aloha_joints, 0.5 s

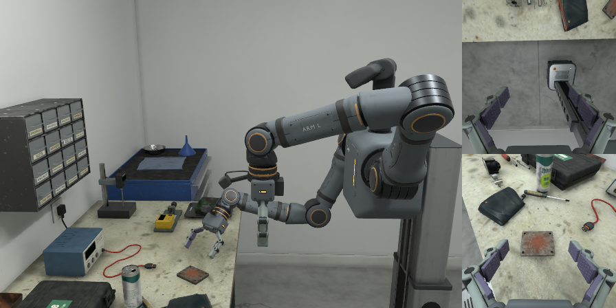R joints 20 -5 85 37 -73 125, 624 -41 77, 46 64 -62, 81 -58 0, 106. L joints 1 137 117 134 -71 19, 402 339 338, 0 0 -100, 0 -100 0, 106. Torso joints 793. Camera 407 1204 767, 7 -96 -26, -100 -7 -2
[0.010, 2.396, 2.045, 2.338, -1.238, 0.334, 1.00, 0.343, -0.079, 1.485, 0.653, -1.276, 2.185, 1.00, 0.793]

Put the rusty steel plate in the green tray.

[0.010, 2.395, 2.044, 2.339, -1.239, 0.333, 1.00, 0.356, -0.096, 1.431, 0.657, -1.258, 2.138, 1.00, 0.793]
